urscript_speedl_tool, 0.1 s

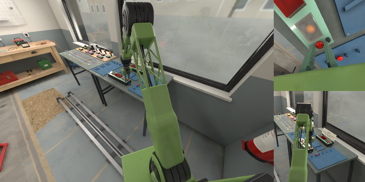R -106 597 849, 0 100 -1, 81 0 58, 27. Base. Head -16 42. Camera 1474, 0 67 74, 100 0 0

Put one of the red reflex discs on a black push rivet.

speedl(in_tool([-0.007, 0.008, -0.025, 0.00, 0.00, 0.00]), a=5)
rq_move(161)
set_base([0.000, 0.000, 0.00])
set_head([0.00, 0.00])
